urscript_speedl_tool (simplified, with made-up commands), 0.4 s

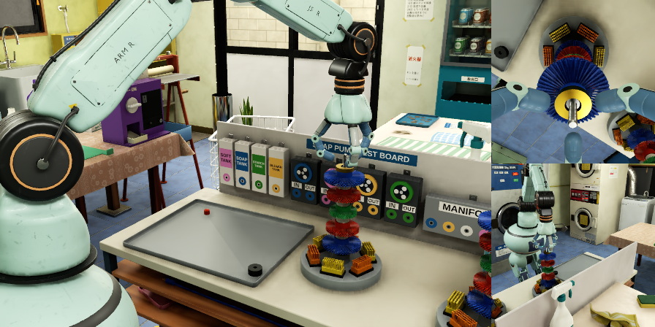R 203 349 1007, -1 100 0, 90 0 -43, 46, tips 0 -32 132, 27 15 132, -26 16 132. Base. Camera 1359, -1 33 95, 100 2 0

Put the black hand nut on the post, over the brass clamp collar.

speedl(in_tool([0.000, 0.000, -0.013, 0.00, 0.00, 0.00]), a=5)
rq_move(165)
set_thumb([0.000, -0.005, 0.005])
set_index([0.006, 0.004, 0.007])
set_middle([-0.006, 0.001, 0.008])
set_base([0.000, 0.000, 0.000])
